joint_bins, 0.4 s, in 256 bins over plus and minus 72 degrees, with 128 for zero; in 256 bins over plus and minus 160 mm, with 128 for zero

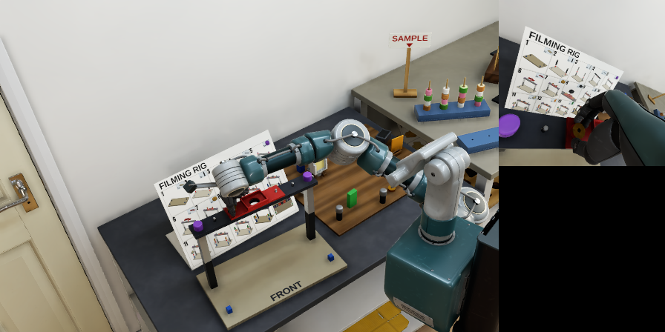R joints 121 -14 -100 57 89 -105 107, 558 172 1051, 1 0 -100, 73 -68 0, 21, tips 13 29 124, 24 65 125, 7 65 125, -10 43 56, -22 42 51. Torso joints 559. Base. Camera -286 852 2085, 57 -52 -64, -73 -67 -11

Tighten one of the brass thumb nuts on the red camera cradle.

124 145 138 154 116 148 97 75 128 125 128 128 131 128 128 131 128 128 128 128 128 128 128 129 128 128 128
